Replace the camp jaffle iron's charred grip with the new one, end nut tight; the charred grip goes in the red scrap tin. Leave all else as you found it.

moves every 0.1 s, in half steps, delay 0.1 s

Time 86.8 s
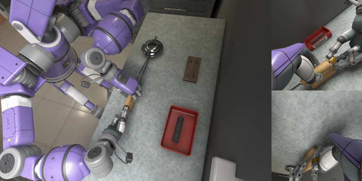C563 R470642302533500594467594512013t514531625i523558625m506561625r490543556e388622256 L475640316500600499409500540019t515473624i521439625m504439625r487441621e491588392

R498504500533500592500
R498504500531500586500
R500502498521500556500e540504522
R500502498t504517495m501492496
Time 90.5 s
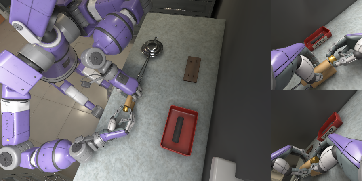C563 R470642302532500595593516468018t515529625i524562626m507562625r490540566e357645262 L475640316499600499409500540019t515472624i521438625m504439625r487441621e491588392

R500500502506500520500t500503499i500498499m499499499
R500498504517498550500t501510498i499496499m499498499r500500499
R500498502527498580500t501515496i499493498m499496498r500500497 Lm501503500r500502499
R500500498531500596500t502513497
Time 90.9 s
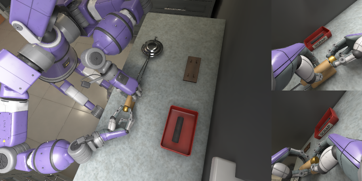C563 R470641302531499595589536471016t514529624i524560625m506560625r490540566e358638259 L475640316499600499409500540019t515473624i520439626m504439625r488441621e491588392

R500500498535502606500t503513497i499492498m500494498r500500497
R502500498535502608500t503515496i498492497m500494497r500500497e572456487
R502500498535500608500t504517495i498491497m500493497
R502500498535500606500t504518495r500500497
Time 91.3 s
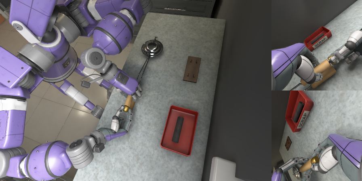C563 R470642302532499595539591487014t514530624i524559626m506559625r490540562e369626254 L475640316499600499409500540019t515472624i520438626m505439626r487440621e491588392

R502500498535500606500r500501497
R502498498535500606500e598484519
R502500500537500608500
R502500500539500608500r500501498
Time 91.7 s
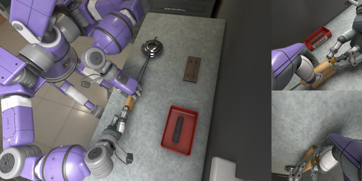C563 R470641302533501594463592512014t514530624i524559626m506559625r490541558e388622256 L475640316500600499409500540019t515472624i520438626m505439626r487440621e491588392

R502500500537500604500
R502500500525500570500
R502502500512500532500i498490496r500501499
R500502500
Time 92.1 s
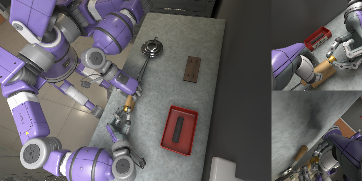C563 R470641302532501595415544528013t514531624i524560626m506559625r490542557e404623263 L475640316499600499409500540019t515472624i520438626m505439626r487440621e491588392

hold
R502502500502500498500t503514496i498492497m500494497
Rt501506499i499497499m500497499
R500502500500500498500t500499500i500501500m500501500
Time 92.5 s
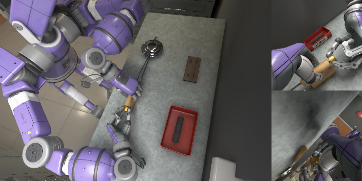C563 R470641302532501595413541529013t514531624i524560625m506559625r490543556e405623264 L475640316499600499409500540019t515472624i520438626m505439626r487440621e491588392

R500502500498500492500t500499500i500501500m500501500
R500500500496500486500t500499500i500502500m500502500e490492494
R502500500488502460500t500498500i500502500m500502500
R500500500477500430500t501496500i500505500m500505500r500500501
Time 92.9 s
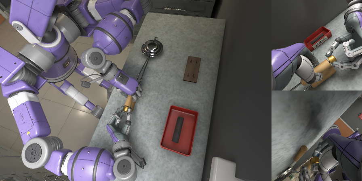C563 R470641302532500595416546528018t514529625i524561626m506561625r490543556e404623263 L475640316499600499409500540019t515472624i520438626m505439626r487440621e491588392

R500500500471500412500t501495500i500506500m500508500r500498505
R500500500469500408500t501498500m500506500r500499505e422496471
R500500500469500406500m500503500r500499505 Lt501486496i500509497m500504498
R498498500469500408500i499501500r500499505
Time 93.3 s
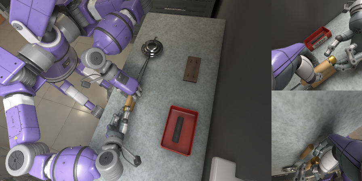C563 R470642302532500595456589515028t515524625i524567626m506568625r490541560e391622257 L475640316499600499409500540019t515472624i520438626m505439626r487440621e491588392

R500498498469502410500r500499505
R500500498469502408500
R498500500471500410500e426518499
R498500500471500410500
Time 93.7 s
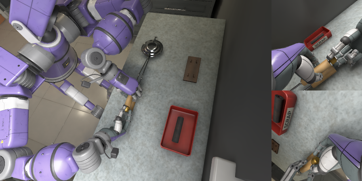C563 R470641302532500595522597492028t515525625i523568626m506569625r490540565e374625255 L475640316499600499409500540018t515472624i521438626m505439626r487440621e491588392

R500500500469500408500
R500500500471500408500
R500502500471500408500
R500502500471502412500
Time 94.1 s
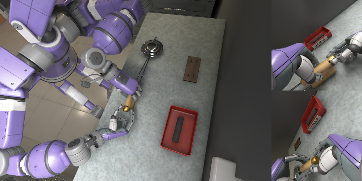C563 R470641302531500595578558475028t515525625i523568626m506569625r490540566e361632256 L475640316499600499409500540018t515472624i521438626m505439626r487440621e491588392

R500502500481502440500
R500502498494502474500
R500500500500500494500
hold
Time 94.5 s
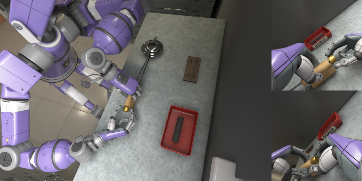C563 R470641302532500595594516468028t515525625i523568626m506569625r490540566e357645262 L475640316499600499409500540018t515472624i521438626m505439626r487440621e491588392

Rt500503500i500498500m500498500
Rt500506500i500495500m500495500
Rt500506500i500495500m500495500
R500500500500500502500t500505500i500494500m500495500
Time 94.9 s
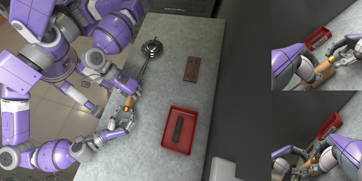C563 R470641302532500595594515468024t515527625i523566626m506567626r490540566e357645263 L475640316499600499409500540018t515472624i521438626m505439626r487440621e491588392

Rt500501500i500494500m500495500
R502500500500500502500i500499500m500495500
R502500500502500502500m500494499
R500500502504500508500t500505499i500497499m500499499e500484490
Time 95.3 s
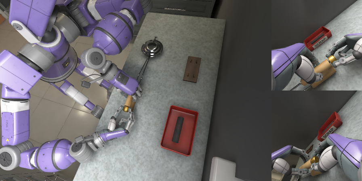C563 R470641302532500595593517468017t515529625i524562626m506561626r490540566e357645262 L475640316499600499409500540018t515472624i521438626m505439626r487440621e491588392

R500500502506500516500t501512497i499493498m500497498r500500499
R500498502514498544500t501514496r500500497
R500498502525498574500t502514496i499493498m500495498
R500500500531500596500t503514496i499493498r500500497
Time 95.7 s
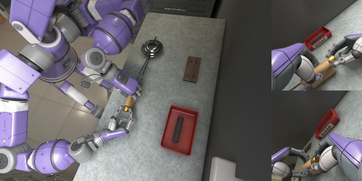C563 R470641302531499595590533471015t514530625i524561626m506560625r490541565e358638259 L475640316499600499409500540019t515472624i521438626m505439626r487440621e491588392

R500500498533502604500t504515496i499492498m500494498r500500497 Lt500485496m500504498r500502500
R502500498535502608500t504516495i498491497m500493497
R502500498535500606500t504518494i498490497r500500497e582466495
R502500498535500606500t504519494r500501497
